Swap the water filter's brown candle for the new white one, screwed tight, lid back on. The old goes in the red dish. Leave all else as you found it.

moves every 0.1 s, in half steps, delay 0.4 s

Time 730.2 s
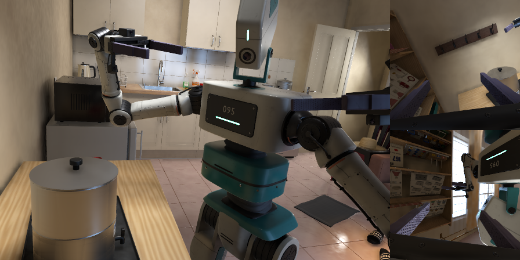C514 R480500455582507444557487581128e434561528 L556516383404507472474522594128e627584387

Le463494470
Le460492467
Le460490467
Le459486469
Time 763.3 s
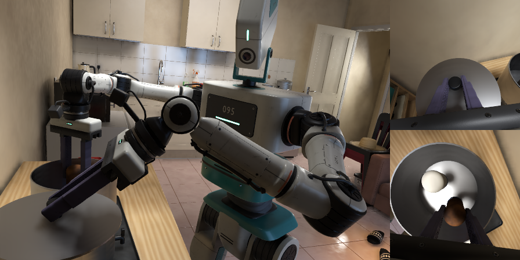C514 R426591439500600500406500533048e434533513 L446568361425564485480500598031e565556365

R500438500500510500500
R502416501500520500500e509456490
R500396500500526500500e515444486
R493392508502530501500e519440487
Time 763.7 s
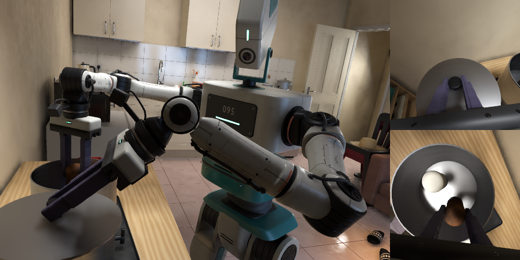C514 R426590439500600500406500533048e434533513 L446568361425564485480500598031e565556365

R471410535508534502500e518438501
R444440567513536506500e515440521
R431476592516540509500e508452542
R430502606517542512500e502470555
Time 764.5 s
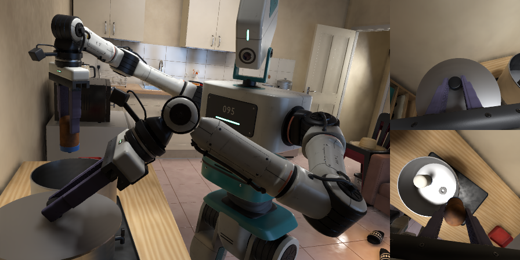C514 R416559452497600509426492567048e439512515 L446568361425564485481500598031e565556365

R477546618513554521500e499520579
R481544618511552520500
R481546618512552522500
R479546619511552524500
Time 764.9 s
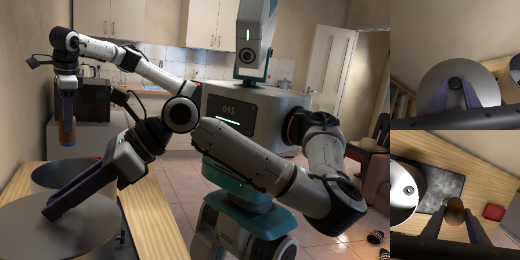C514 R405566477492597523457476587048e438510531 L446568361425564485481500598031e565556365

R479546619511552526500
R481546618510550528500
R481546618510550530500
R481546618509548532500
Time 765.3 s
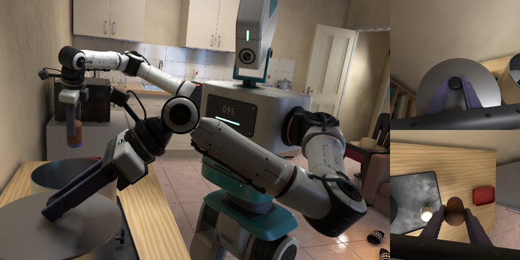C514 R400576503488593535499465594048e439516548 L446568361425564485481500598031e565556365

R479546617507548533500
R479544617506546535500
R479544617508544536500
R480546615507544538500
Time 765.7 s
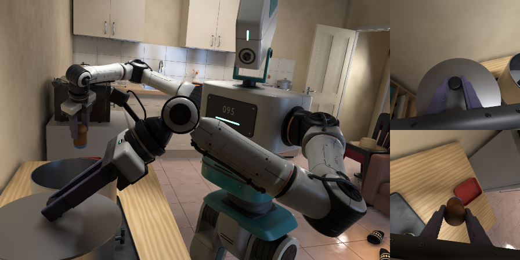C514 R395587529485587547542463583048e442524564 L446568361425564485481500598031e565556365

R480548615507542540500
R482552609506538537500
R485560583504530528500
R490568553502518520500
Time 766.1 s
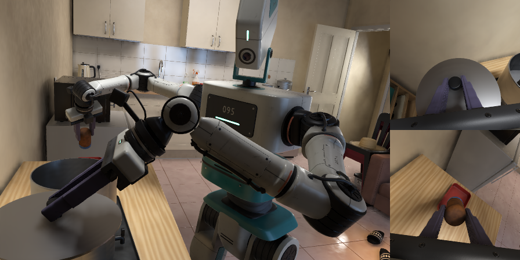C514 R391597555481580557576475560048e448534577 L446568361425564485481500598031e565556365

R493556523503508511500
R498536506
R499516498
hold
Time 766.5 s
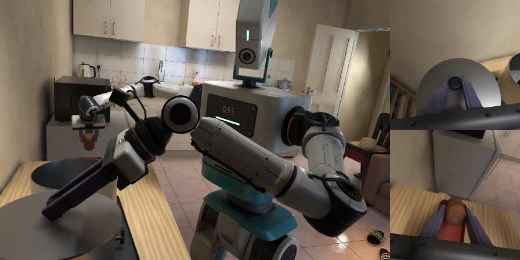C514 R387609578479572566594496534048e453541584 L446568361425564485481500598031e565556365

hold
hold
R502510501
R501522502
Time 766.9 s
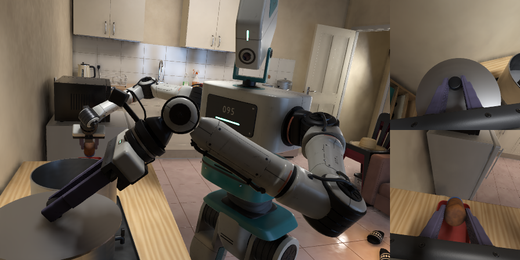C514 R386618581478570568595500531048e452541582 L446568361425564485480500598031e565556365

R501538502
R502548501500500500509e489510486 Le500498500
R503544497e491512487
R505532491e491510487
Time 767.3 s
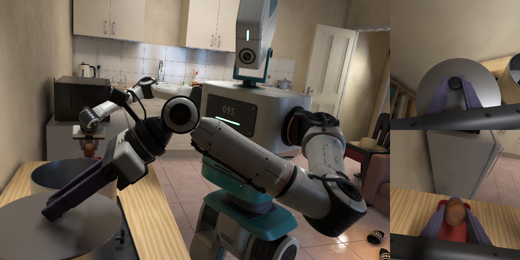C514 R386620581478571567595500531048e452541582 L446568361425564485480500598031e565556365

R504522480e493506488
R507520477
R509522478
R508524481498500499500
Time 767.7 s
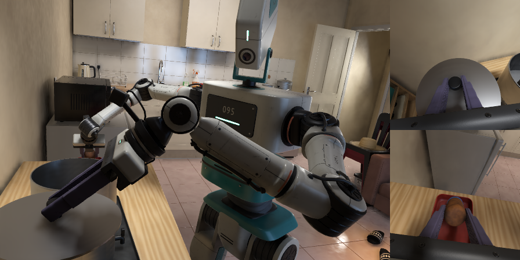C514 R387629581478570568595499531049e449543579 L446568361425564485480500598031e565556365

R508526481
R507528483
R504526487
R503520490
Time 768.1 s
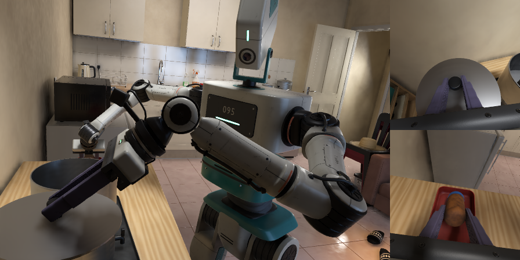C514 R388634576478570568595500531049e446544576 L446568361425564485480500598031e565556365

R502510494
hold
hold
R500502500500500500510
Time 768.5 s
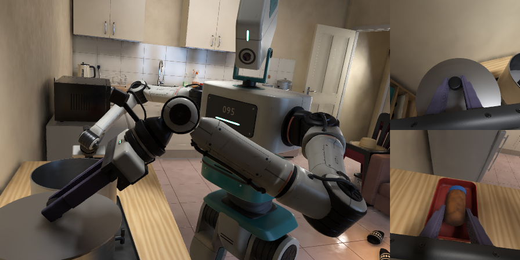C514 R389639573478570568595500531049e444546572 L446568361425564485480500598031e565556365

hold
hold
hold
hold
hold
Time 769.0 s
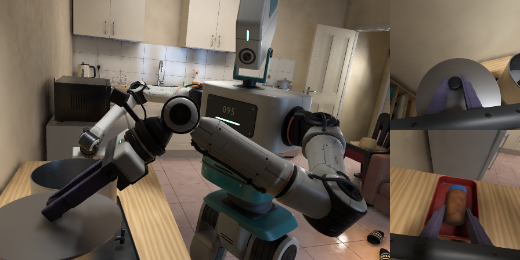C514 R390640572478570568595500531049e443546571 L446568361425564485481500598031e565556365

hold
hold
R500486500
R500468500
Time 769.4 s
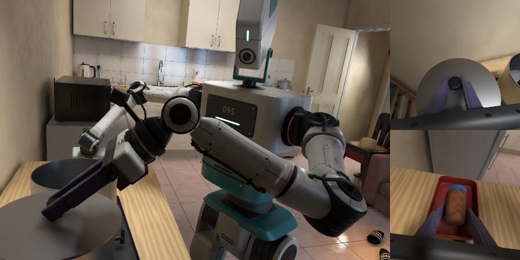C514 R389640572478570568595500531059e443546571 L446568361425564485480500598031e565556365

R501440498499498498500
R500420487498494493511
R502424452495476475500
R505440416493454454500
R504454397491440445500
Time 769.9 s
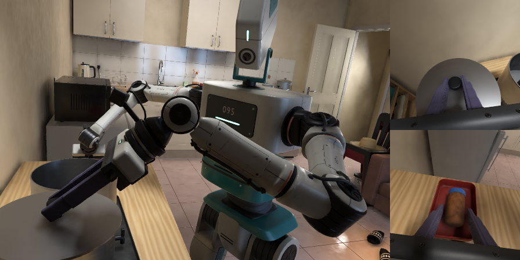C514 R389635572478571567595500531059e444545572 L446568361425564485481500598031e565556365

R506462389489436447500
R515470388486432448500
R525476389485430452500
R535480390484428456500
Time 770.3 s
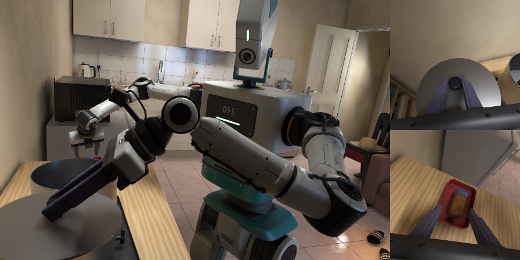C514 R390620559480579559582481554070e447542576 L446568361425564485480500598031e565556365

R546484389481426459500
R554488389479424465500
R563490389478422468500
R568494391479420473500
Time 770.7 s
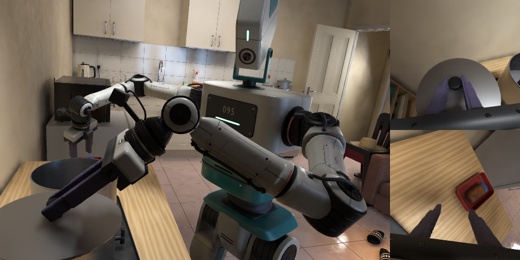C514 R394614535486590541533465588070e443539570 L446568361425564485480500598031e565556365

R570496392478422477500e490490478
R567498401479430481500
R561498416479440487500
R545500440484456491500
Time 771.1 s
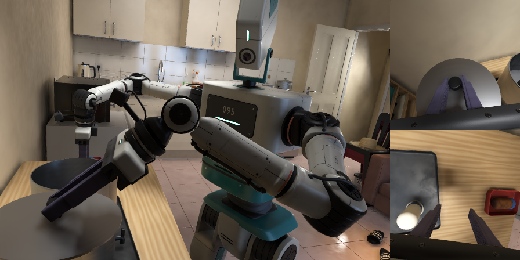C514 R407611511493598520470478593070e441537566 L446568361425564485480500598031e565556365

R525500466489474495500
R513500485494488498500
R504500495
hold
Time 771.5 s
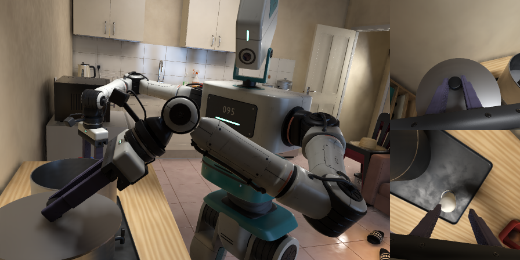C514 R421611490499600503427497568070e439536562 L446568361425564485480500598031e565556365

hold
R499512504
R496526505
R496544505
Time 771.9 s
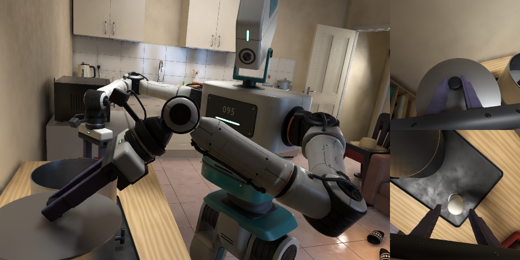C514 R423611487500600500421500562070e438536561 L446568361425564485481500598031e565556365

R499556502
R499552502
R500538500
R500526500
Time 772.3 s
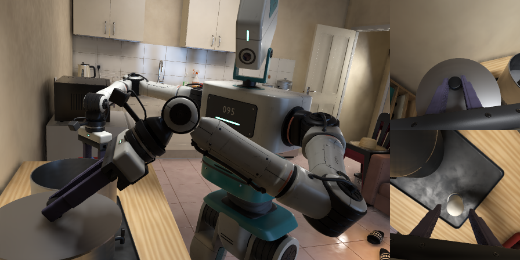C514 R422614488500600500422500562070e438537561 L446568361425564485480500598031e565556365

R500518500
R499510502
R500504500500500500460
R500500500500500500460
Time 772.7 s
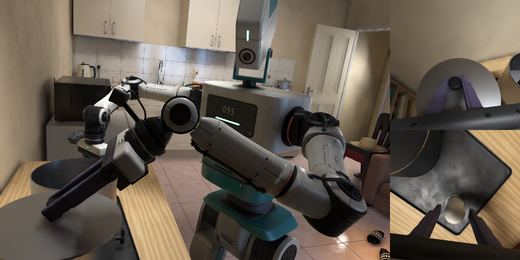C514 R422625488500600500422500562070e438540560 L446568361425564485480500598031e565556365

R502498501500500500460
hold
R500500500
R500500500500500500460
R500500500500500500490
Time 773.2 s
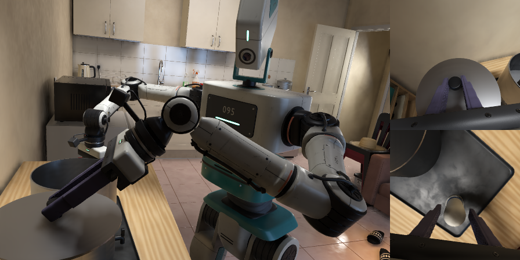C514 R422627488500600500422500562070e438541560 L446568361425564485480500598031e565556365

R500500500500500500490
R500500500500500500490
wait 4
R500488500
R498472499
R497446495e501478498
R495424488500498500500
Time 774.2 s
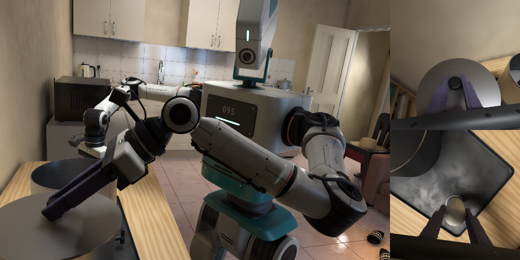C514 R423626488500600500422500562049e438541560 L446568361425564485480500598031e565556365

R490404476500496500500
R486392464500494500500
R483386459500494500500
R483386459500494500500e491456453
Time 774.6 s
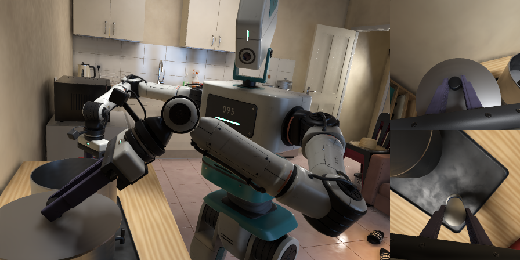C514 R422618487500600500421500562049e438539560 L446568361425564485481500598031e565556365

R483388459500494500500e494452450
R483388459500494500500e496452444
R484388456500494500500e500450439
R488394448499494502500
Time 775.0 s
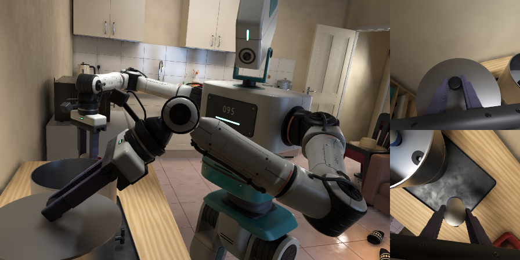C514 R419595480500600500419500559049e436532554 L446568361425564485480500598031e565556365

R502412432499492502500
R517432415499490502500
R531462403499488502500
R540490401499488502500
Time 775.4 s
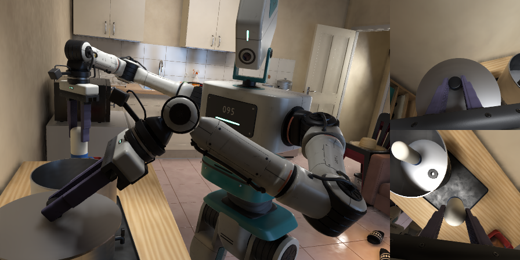C514 R415570470501600500416501555049e435522542 L446568361425564485480500598031e565556365

R539524412500490500500
R535550427500492500500
R519570458
R506576487498498499500e489528503
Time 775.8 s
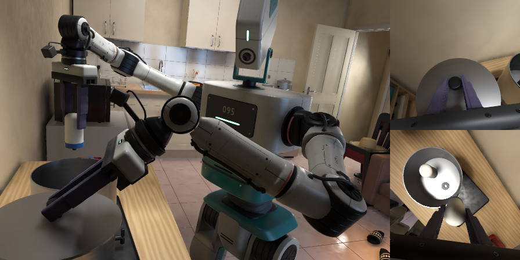C514 R420558452500600500412500548049e437514523 L446568361425564485480500598031e565556365

R499560502
R501536502
R502516501
hold
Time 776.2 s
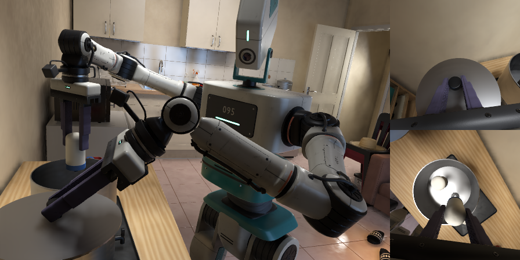C514 R426570438500600501410500543049e439517510 L446568361425564485481500598031e565556365

hold
hold
hold
R500510500500498500500
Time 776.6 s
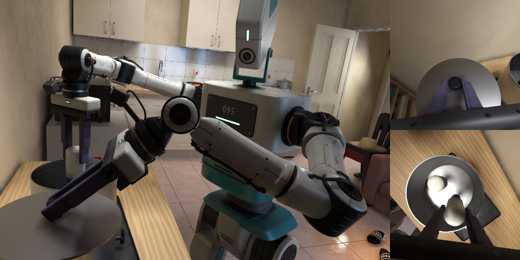C514 R426577439500600500410500543049e437520512 L446568361425564485480500598031e565556365

R499526502499494502500
R499546504500490500500
R499554502500490500500
R499548502500492500500
R500534500
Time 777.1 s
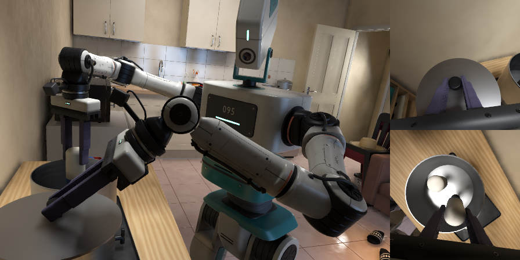C514 R426579439500600500409500542049e437521512 L446568361425564485480500598031e565556365

R500522500500498500500
R500514500
R500508500
hold
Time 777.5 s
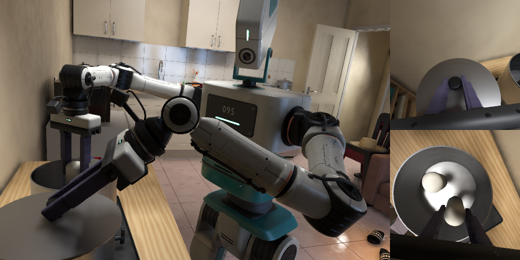C514 R426590439500600500407500536049e435526513 L446568361425564485480500598031e565556365

hold
R500502500500548500500
R500502500500596500500e502490501
R500502500500614500500
R500502500500614500500
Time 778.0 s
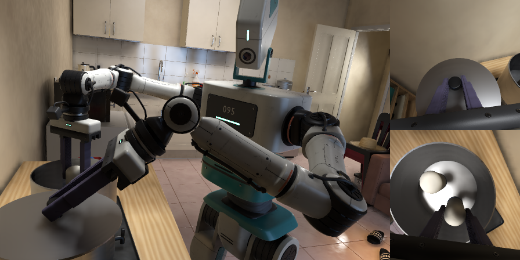C514 R426592439500600500407500536049e435527514 L446568361425564485480500598031e565556365

R500502500500614500500
R500502500500614500500
R500502500500614500500e504486501
R500502500500614500500
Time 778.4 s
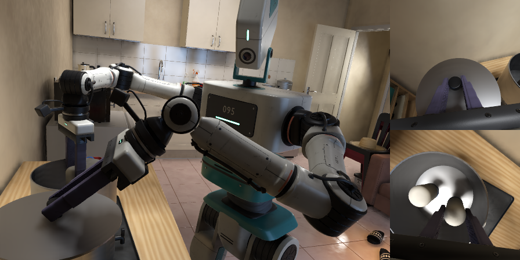C514 R426592439500600500440500580049e435526514 L446568361425564485480500598031e565556365

R500500500500614500500
R500500500500616500500
R500500500500616500500
R500500500500614500500
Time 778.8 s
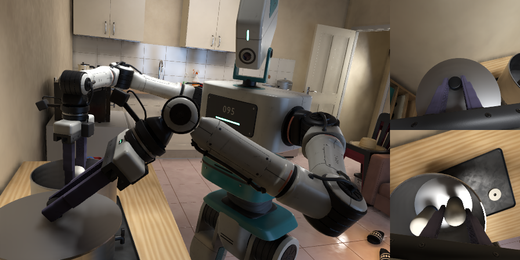C514 R426592439500600500522500598049e436524513 L446568361425564485480500598031e565556365

R500500500500614500500e504484499
R500500500500614500500
R500500500500614500500
R500500500500614500500
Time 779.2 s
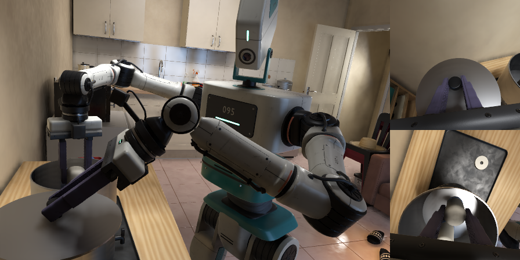C514 R426592439500600500589500546049e436522514 L446568361425564485480500598031e565556365

R500500500500616500500
R500500500500616500500e506484495
R500498500500614500500
R500498500500614500500
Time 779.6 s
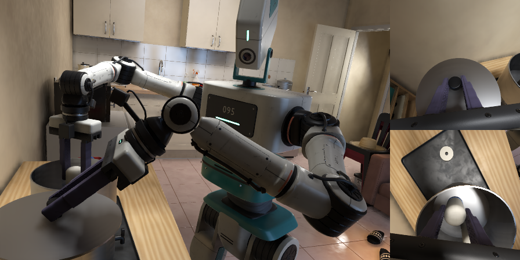C514 R426592439500600500593500463049e437520513 L446568361425564485480500598031e565556365

R500498500500614500500e507482496
R500500500500606500510
R500500500500568500500
hold
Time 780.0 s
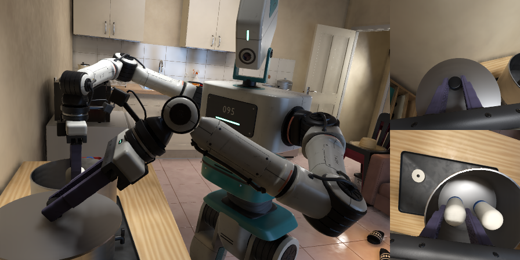C514 R426593439500600500531500405049e438517513 L446568361425564485480500598031e565556365

hold
hold
hold
R502500501500492500500
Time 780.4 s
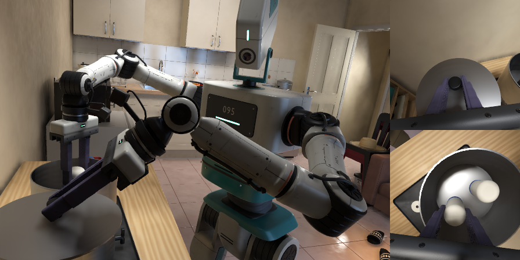C514 R426593439500600500461500408049e439514512 L446568361425564485480500598031e565556365

R502500501500450500500
R499500502500406500500
R498500501500388500500
R500500500500384500500e496510501
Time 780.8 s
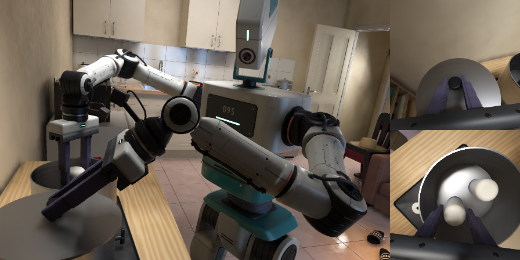C514 R426593439500600500461500408059e439514512 L446568361425564485480500598031e565556365

R500500500500382500500
R502500501500382500500
R500500500500382500500
R500500500500382500500
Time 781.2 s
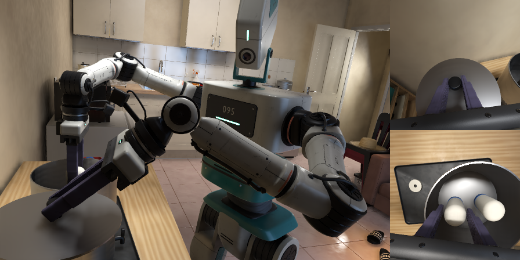C514 R426593439500600500528500404059e438517513 L446568361425564485480500598031e565556365

R499500502500382500500
R500500500500382500500e498508499
R500500500500382500500
R500500500500384500500
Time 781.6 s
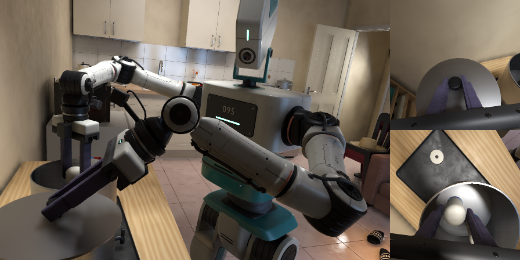C514 R426593439500600500592500461059e437519513 L446568361425564485481500598031e565556365

R499500502500384500500
R500500500500382500500
R502500501500382500500e499504498
R500500500500382500500
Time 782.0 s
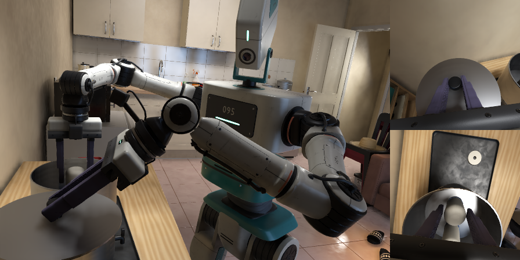C514 R426593439500600500588500547059e436522513 L446568361425564485480500598031e565556365

R500498500500382500500
R500500500500382500500
R500500500500382500500
R500500500500392500460
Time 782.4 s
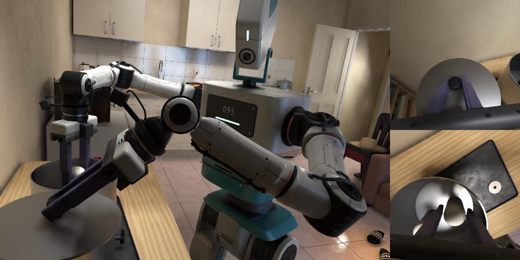C514 R426593439500600500519500598059e436524514 L446568361425564485480500598031e565556365

R500500500502432501460
R500500500502476501460
hold
hold
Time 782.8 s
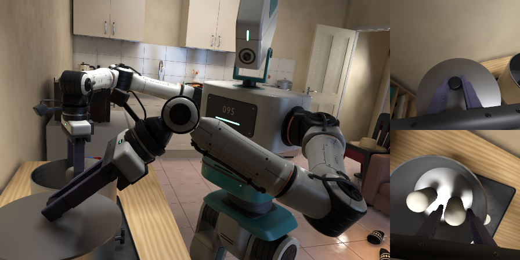C514 R426592439500600500444500583059e435527514 L446568361425564485481500598031e565556365

R502500501500500500490
R502500501500500500490
R502500501500500500490
hold
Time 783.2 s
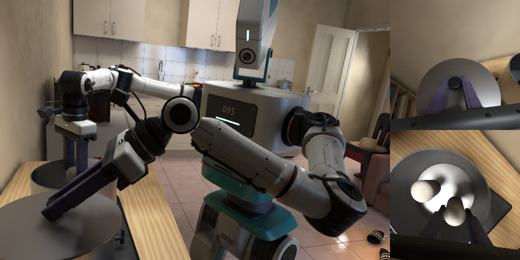C514 R426592439500600501422500562049e435527513 L446568361425564485480500598031e565556365

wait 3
R502500501500548500500e502490501
R502500501500596500500
R500500500499614502500
R500500500499614502500
R500500500499614502500
R500500500499614502500e503486503
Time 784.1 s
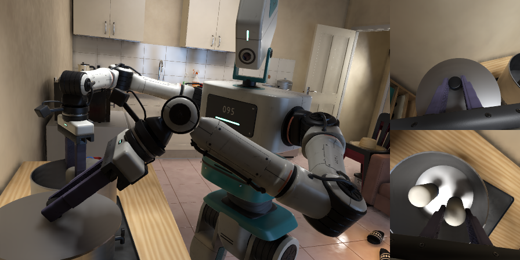C514 R426593439500600501440500580049e435526513 L446568361425564485480500598031e565556365

R500500500499616502500
R500500500499616502500
R500500500499614502500
R500500500502614501500e505486497
